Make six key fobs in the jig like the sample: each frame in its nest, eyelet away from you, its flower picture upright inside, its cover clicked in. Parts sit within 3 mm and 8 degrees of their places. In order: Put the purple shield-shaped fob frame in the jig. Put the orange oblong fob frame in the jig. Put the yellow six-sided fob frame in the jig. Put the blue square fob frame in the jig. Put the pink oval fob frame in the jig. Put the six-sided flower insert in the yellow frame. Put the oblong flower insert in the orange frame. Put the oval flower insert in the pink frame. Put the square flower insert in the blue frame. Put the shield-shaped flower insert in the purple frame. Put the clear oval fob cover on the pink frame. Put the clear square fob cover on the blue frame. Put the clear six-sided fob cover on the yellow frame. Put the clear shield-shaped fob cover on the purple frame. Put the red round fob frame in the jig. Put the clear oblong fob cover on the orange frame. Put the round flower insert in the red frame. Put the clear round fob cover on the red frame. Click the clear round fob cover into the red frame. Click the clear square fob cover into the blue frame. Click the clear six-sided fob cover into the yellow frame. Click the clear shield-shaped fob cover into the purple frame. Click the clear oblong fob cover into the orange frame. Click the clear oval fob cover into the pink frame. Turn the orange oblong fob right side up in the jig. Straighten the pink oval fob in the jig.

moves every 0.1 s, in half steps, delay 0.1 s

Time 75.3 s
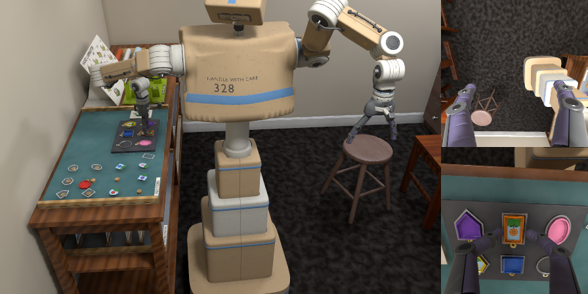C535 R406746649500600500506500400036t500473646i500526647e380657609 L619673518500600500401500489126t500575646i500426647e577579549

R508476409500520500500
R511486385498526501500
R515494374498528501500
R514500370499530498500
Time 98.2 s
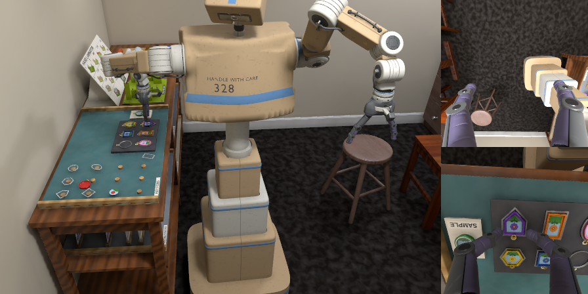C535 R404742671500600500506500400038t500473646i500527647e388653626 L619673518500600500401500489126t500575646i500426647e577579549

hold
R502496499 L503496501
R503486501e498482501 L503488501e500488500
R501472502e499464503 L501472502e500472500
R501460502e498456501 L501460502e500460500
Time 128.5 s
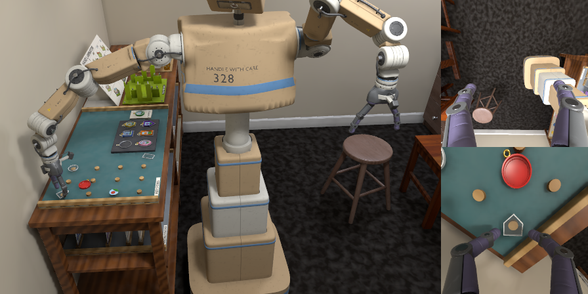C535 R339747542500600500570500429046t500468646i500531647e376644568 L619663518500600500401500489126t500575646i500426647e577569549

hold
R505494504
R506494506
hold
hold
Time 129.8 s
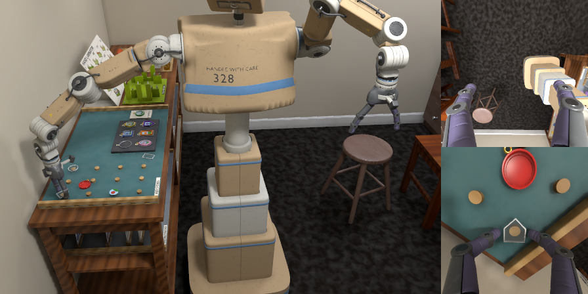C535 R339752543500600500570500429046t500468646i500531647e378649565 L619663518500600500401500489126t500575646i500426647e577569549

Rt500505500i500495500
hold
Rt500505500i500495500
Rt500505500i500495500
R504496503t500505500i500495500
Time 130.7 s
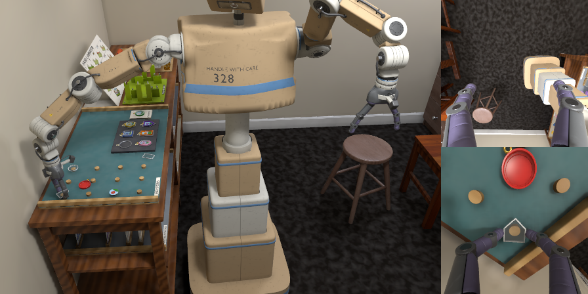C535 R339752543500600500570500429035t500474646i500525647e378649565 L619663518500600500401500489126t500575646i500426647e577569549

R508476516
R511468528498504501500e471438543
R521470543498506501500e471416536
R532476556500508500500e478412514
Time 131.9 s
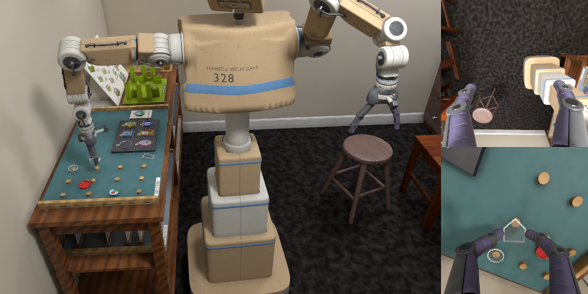C535 R362743589500600500550500413034t500474646i500525647e372619571 L619663518500600500401500489126t500575646i500426647e577569549

R560494613499518498500
R559496616500518500500
R559496616500518500500
R560496617500518500500
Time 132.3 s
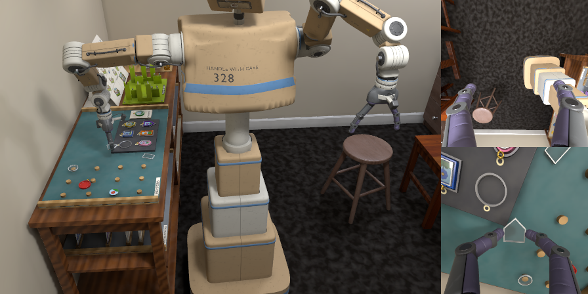C535 R375742614500600500537500407034t500474646i500525647e371627579 L619663518500600500401500489126t500575646i500426647e577569549

R559498616498518501500
R560498617498518501500
R559500616500518500500e528552587
R558500614500518500500e539556586
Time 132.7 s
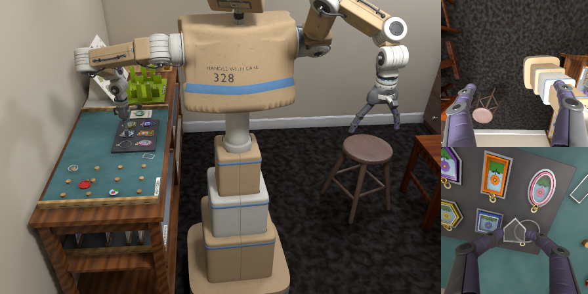C535 R387742638500600500524500403034t500474646i500525647e373637596 L619663518500600500401500489126t500575646i500426647e577569549

R558502609500518500500e547552588
R555504602501516502500e551534586
R549506592501514502500
R540506574501510502500
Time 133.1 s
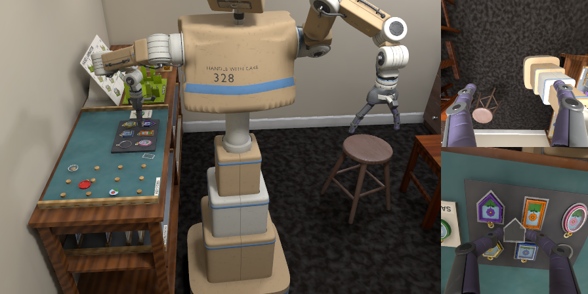C535 R399743661500600500512500401034t500474646i500525647e383647615 L619663518500600500401500489126t500575646i500426647e577569549

R526510552500508500500
R516514534500506500500
R509512518
hold
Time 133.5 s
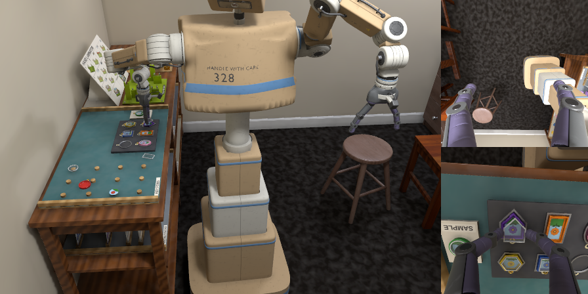C535 R404746671500600499507499400034t500474646i500525647e392650626 L619663519500600500401500489126t500575646i500426647e577569549

hold
hold
hold
hold
R501500497
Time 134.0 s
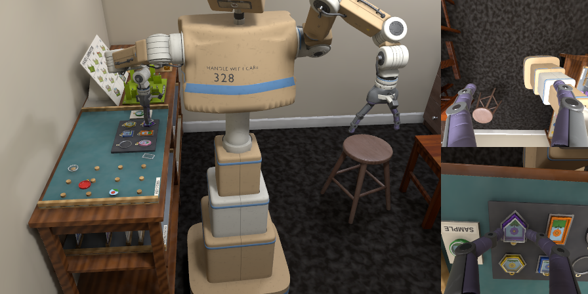C535 R404746671500600500507500400034t500474646i500525647e392650627 L619663518500600500401500489126t500575646i500426647e577569549

hold
hold
hold
R499502503
R497508504
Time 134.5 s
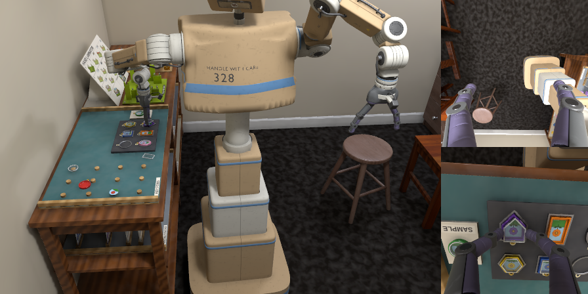C535 R404747671500600500507500400034t500474646i500525647e392651627 L619663518500600500401500489126t500575646i500426647e577569549

hold
R501502502
R500500500
hold
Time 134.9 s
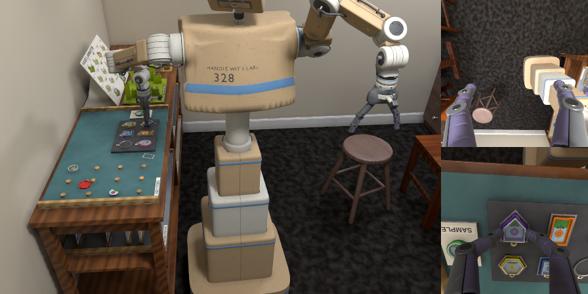C535 R404748671500600500507500400034t500474646i500525647e393651627 L619663518500600500401500489126t500575646i500426647e577569549

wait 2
Rt500501500i500498500
Rt500501500i500499500
Rt500498500i500502500
Rt500496500i500504500
hold
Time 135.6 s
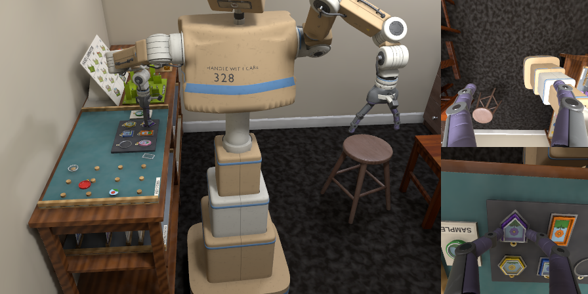C535 R404748671500600500507500400035t500474646i500526647e393651627 L619663518500600500401500489126t500575646i500426647e577569549

Ri500503500
hold
hold
R503490501
R503476501
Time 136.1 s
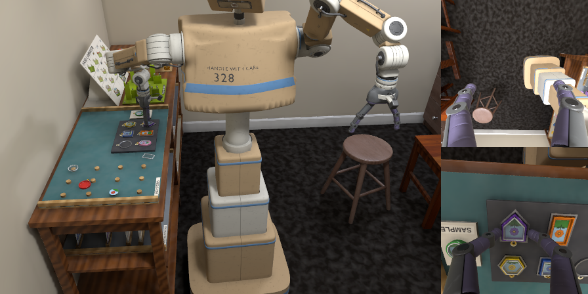C535 R404748671500600500507500400043t500470646i500530647e393651627 L619663518500600500401500489126t500575646i500426647e577569549

R501472502
hold
hold
hold
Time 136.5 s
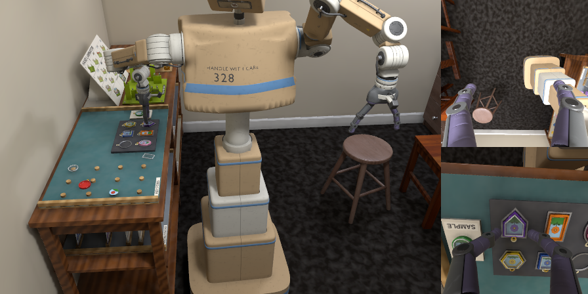C535 R404744671500600500507500400043t500470646i500530647e391649627 L619663518500600500401500489126t500575646i500426647e577569549

R503496485501502502500t500505500i500494500
R502494465501506502500
R502496440500510500500t500505500
R503498421499514498500t500505500i500494500
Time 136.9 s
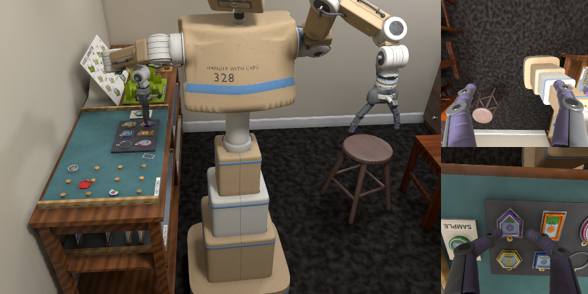C535 R404744667499600500505500400036t500474646i500526647e389649624 L619663519500600500401500489126t500575646i500426647e577569549

R504498401499516498500t500505500i500494500
R503500387500518500500t500505500i500494500
R504500376500522500500t500505500i500494500e460484412
R505500377499522498500t500505500i500494500
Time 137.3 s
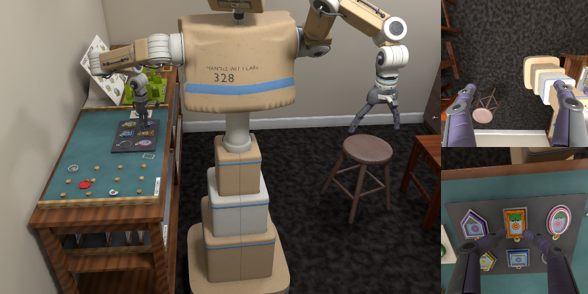C535 R404744647499600501493501400024t500479646i500520647e380646609 L619663518500600500401500489126t500575646i500426647e577569549

R506502384497520499500t500505500i500494500
R506504392497518499500t500505500i500494500
R505506411500516500500t500505500i500494500
R504508430500512500500t500501500i500497499
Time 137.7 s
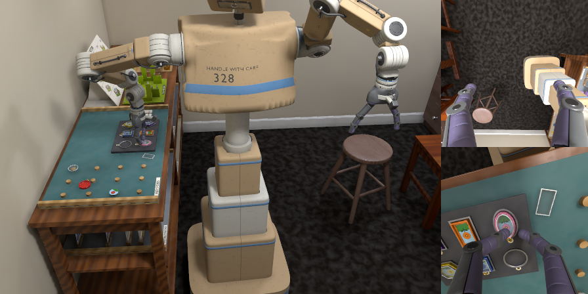C535 R405745622499600500478500402012t500485646i500513647e374641593 L619663518500600500401500489126t500575646i500426647e577569549

R501514452499508498500t500508497i500487495
R500516470499506498500t500501499i500498499
R502510487t500507497i500490496
Rt500499501i500504502
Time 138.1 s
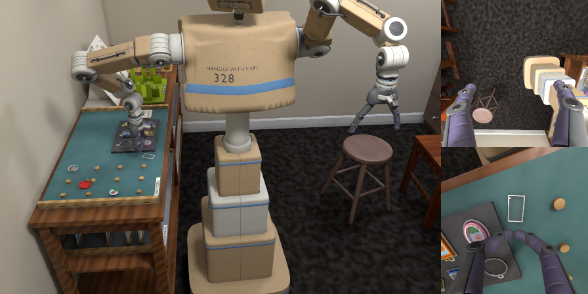C535 R405748610500600500471500404000t500491645i500505645e373639587 L619663518500600500401500489126t500575646i500426647e577569549

hold
hold
hold
hold
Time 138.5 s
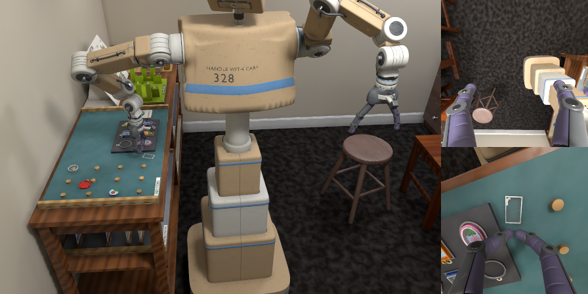C535 R405749609500600500471500404002t500490646i500509647e373639587 L619663518500600500401500489126t500575646i500426647e577569549

Ri500501500
R502498504
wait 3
R502508504
R504518503
R504520503
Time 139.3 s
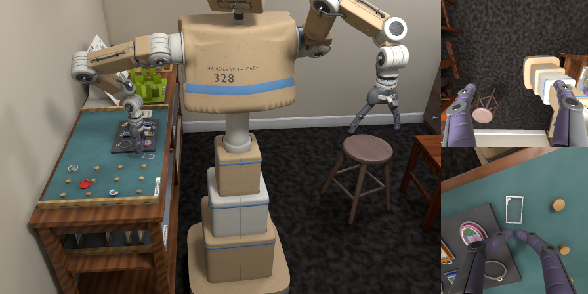C535 R405749610500600500471500404003t500490646i500509647e373640587 L619663518500600500401500489126t500575646i500426647e577569549

R503512501
R506504499
R511500499
R517498498
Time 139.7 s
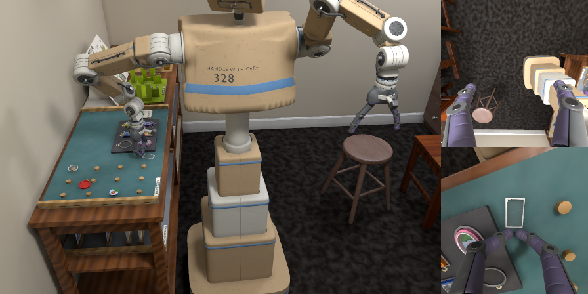C535 R406753610500600500471500404003t500490646i500509647e373642588 L619663518500600500401500489126t500575646i500426647e577569549

R519498497
R520498496
R524498494
R524498494
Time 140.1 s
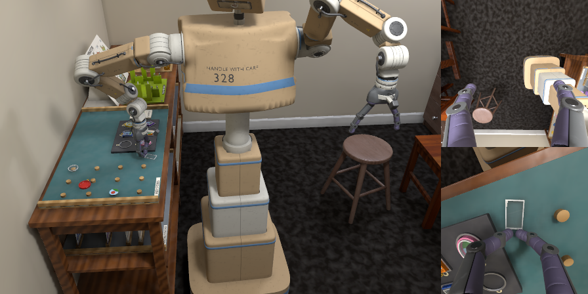C535 R409753609500600500471500404003t500490646i500509646e374644589 L619663518500600500401500489126t500575646i500426647e577569549

R520498496
R517498498
R513498500
R509498500
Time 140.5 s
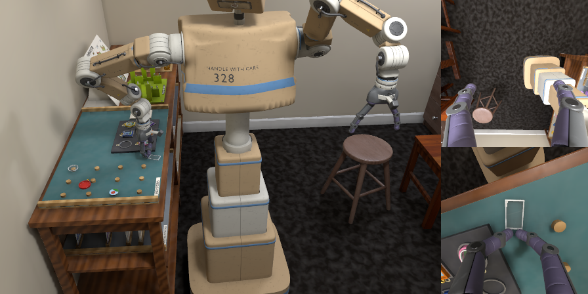C535 R414753607500600500471500404003t500490646i500509646e375645590 L619663518500600500401500489126t500575646i500426647e577569549

R505496502
R501490502
R501480502
R502472504
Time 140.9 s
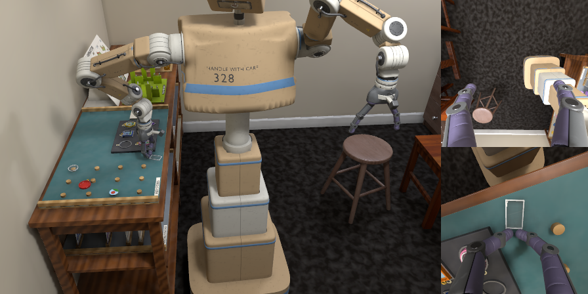C535 R415752607500600500471500404003t500490646i500509646e375645590 L619663518500600500401500489126t500575646i500426647e577569549

R502468504
R501474502
R501482502
hold
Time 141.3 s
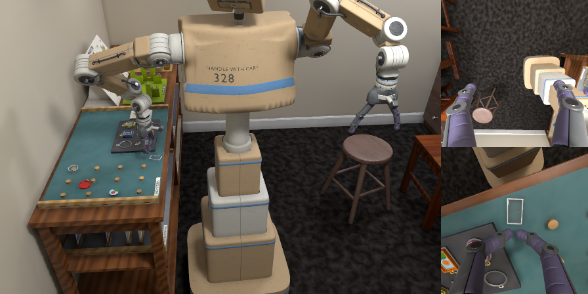C535 R415747607500600500471500404003t500490646i500509646e374642589 L619663518500600500401500489126t500575646i500426647e577569549

hold
hold
Rt500497502i500503502
Rt500482506i500519505
Rt500462506i500542505
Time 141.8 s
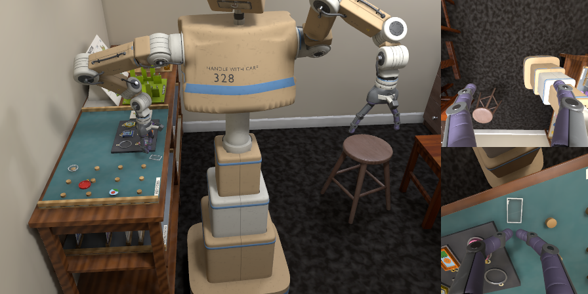C535 R414746607500600500471500404006t500488647i500511647e373642589 L619663518500600500401500489126t500575646i500426647e577569549

Rt500445500i500556500
Rt500455495i500549495
Rt500470494
Rt500487496
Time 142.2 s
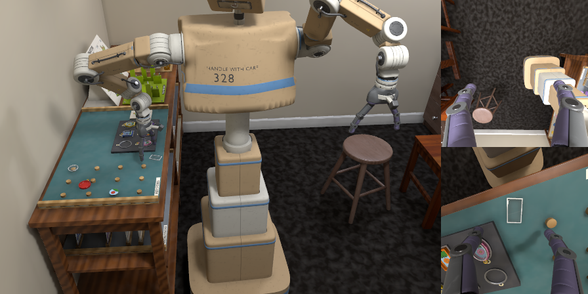C535 R414746607500600500471500404116t500433649i500566649e373642589 L619663518500600500401500489126t500575646i500426647e577569549

hold
hold
R500490500498498501500t500512500i500488500
R496484497498496501500
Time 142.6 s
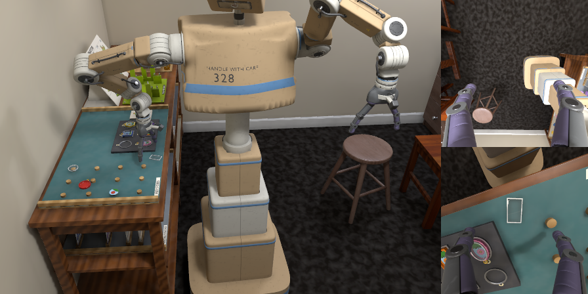C535 R414746607500600500471500404126t500425646i500573647e373642589 L619663518500600500401500489126t500575646i500426647e577569549

R485482490501494502500t500511500i500489500
R476486481500490500500t500508499i500490499
R468490474500486500500t500506500i500489500
R460492467500482500500t500506500i500489500
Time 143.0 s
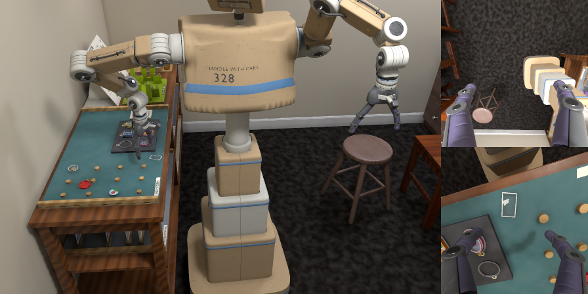C535 R411743604500600500477500403101t500440646i500558647e372638586 L619663518500600500401500489126t500575646i500426647e577569549

R453494464500478500500t500506500i500488500
R446496458500476500500t500507500i500488496
R442498454500476500500t500507500i500488492
R440498451500474500500t500508500i500487485
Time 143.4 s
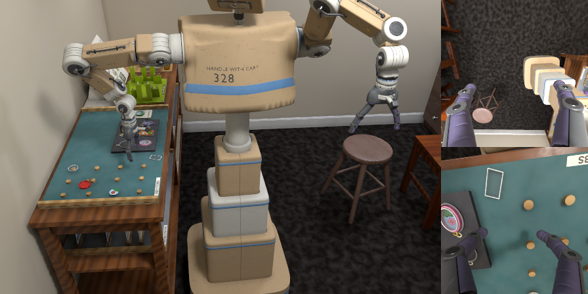C535 R400743595500600500493500400078t500448646i500543645e371628578 L619663518500600500401500489126t500575646i500426647e577569549

R440500451500474500500t500508498i500496494
R438502452501472502500t500508494i500497493
R439502453501474502500t500508491i500499496
R440502451500474500500t500509489
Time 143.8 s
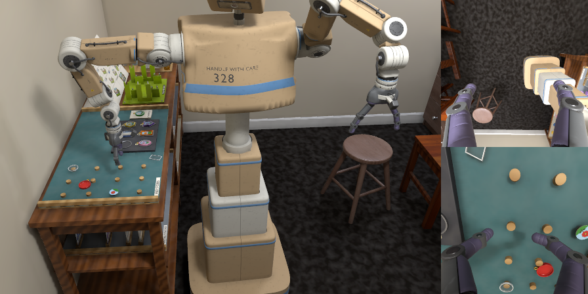C535 R386743584499600500513500401060t500458643i500534635e371621573 L619663518500600500401500489126t500575646i500426647e577569549

R442502451500474500500t500505494
R441504452500474500500t500503496
R441506452500474500500t500501498
R443506453498474501500t500502496
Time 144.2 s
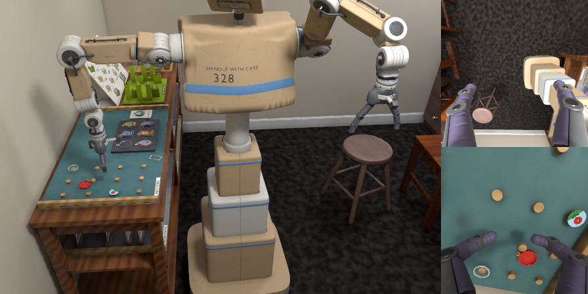C535 R373745573500600500532500405051t500465635i500533631e372618571 L619663518500600500401500489126t500575646i500426647e577569549

R449506459498478501500t500502500i500497499
R455508463500480500500t500504501i500491497
R460508467501482502500t500501499i500500501
R465510473501484502500i500502501
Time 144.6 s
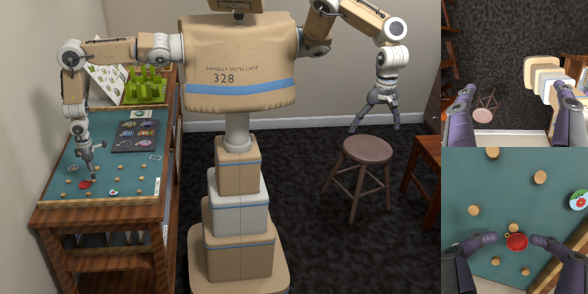C535 R362747564500600500547500412044t500468634i500528630e372621571 L619663518500600500401500489126t500575646i500426647e577569549

R473512478498488501500
R480512484498490501500
R488512490
R496512497i500501500
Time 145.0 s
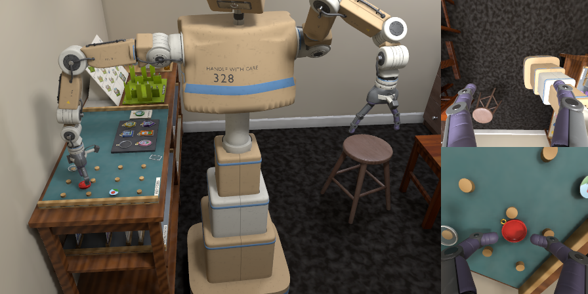C535 R356750559500600500554500416048t500467631i500532631e371626573 L619663518500600500401500489126t500575646i500426647e577569549

R500508500
hold
R501496502500498500500
hold
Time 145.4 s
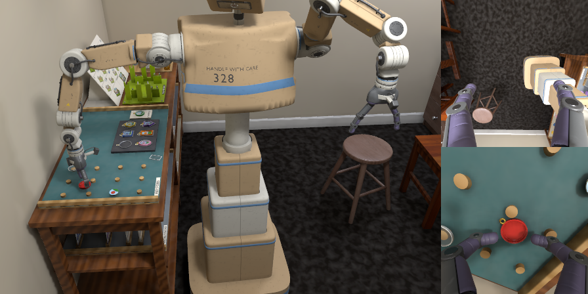C535 R356752559500600500554500416048t500467631i500532631e372629573 L619663518500600500401500489126t500575646i500426647e577569549

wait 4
R501496502
hold
hold
hold
R501512502500496500500
R502524504500494500500
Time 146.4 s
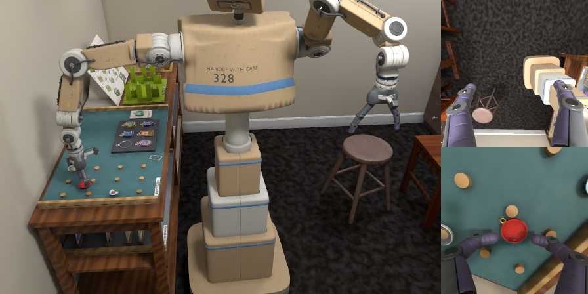C535 R356752559500600500555500417048t500467631i500532631e372628573 L619663518500600500401500489126t500575646i500426647e577569549

R504520503
R504508503
R502502504
hold
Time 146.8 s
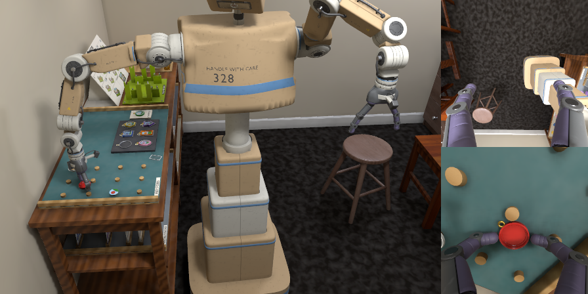C535 R356756559500600500557500418048t500467631i500532631e372633575 L619663518500600500401500489126t500575646i500426647e577569549

hold
hold
Rt500504499i500495499
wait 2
Rt500498500i500499499
Rt500501500i500496499
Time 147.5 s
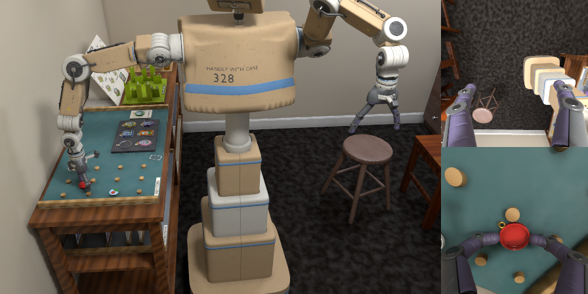C535 R356756559500600500557500418044t500469631i500530630e372634575 L619663518500600500401500489126t500575646i500426647e577569549

Ri500495498
Rt500503499
Ri500496499
R502490504500496500500t500505498i500494499
R505474509500494500500
R511466526500482500500
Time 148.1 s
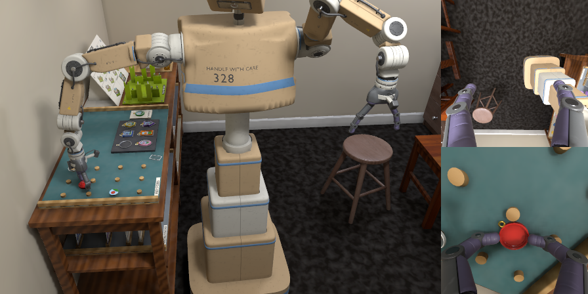C535 R356755559500600500559500419041t500470630i500528630e372633574 L619663518500600500401500489126t500575646i500426647e577569549

R522464550500464500500i500494499
R531470572500448500500
R538476588500436500500
R540482596500430500500
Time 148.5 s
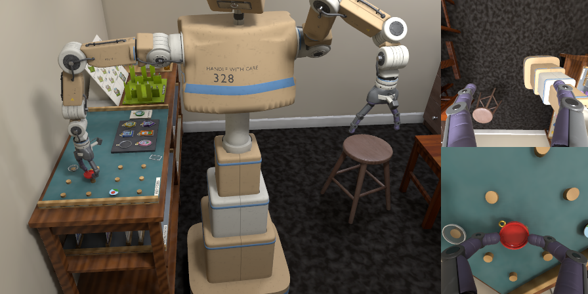C535 R361749570500600500580501439041t500470630i500528631e371624573 L619663518500600500401500489126t500575646i500426647e577569549

R543484602500424500500
R540488601500424500500
R543490602499424498500
R543492602499424498500
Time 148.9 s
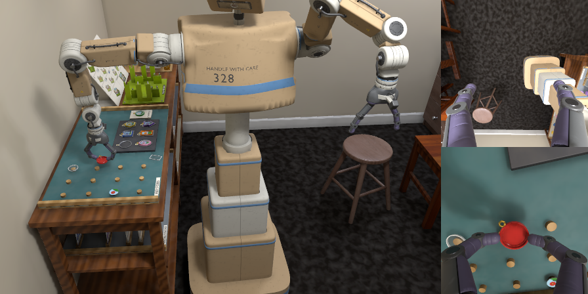C535 R369746592499600500600501490041t500470630i500528631e371622573 L619663518500600500401500489126t500575646i500426647e577569549

R542496600500424500500
R544498599500426500500
R539500590498432501500
R534502581498438501500
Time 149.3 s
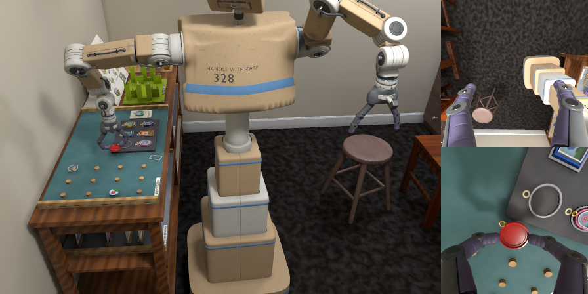C535 R378746613500600500590500544041t500470630i500528631e371629581 L619663518500600500401500489126t500575646i500426647e577569549

R530506568500448500500
R521510552500460500500
R514516535500474500500
R510514519500486500500
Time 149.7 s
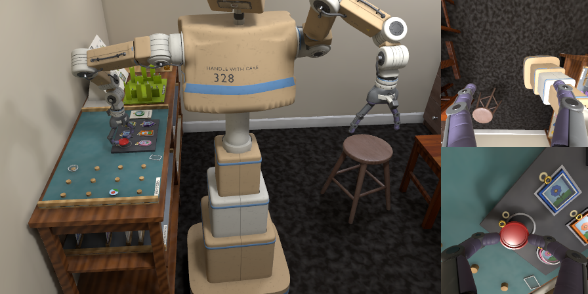C535 R383748626500600500570500572041t500470630i500528631e372637590 L619663518500600500401500489126t500575646i500426647e577569549

R505508509
hold
hold
hold
R501504502500492500500
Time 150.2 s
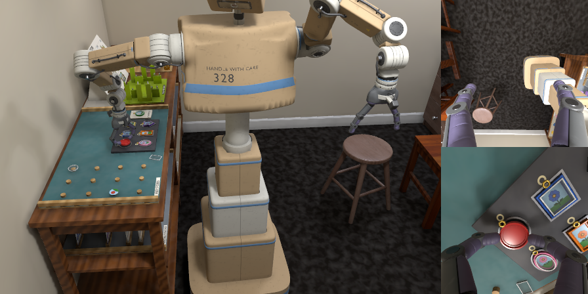C535 R384750627500600500567500574041t500470630i500528631e373639593 L619663518500600500401500489126t500575646i500426647e577569549

R501512502500486500500i500493497
R501512502
R502506504
hold
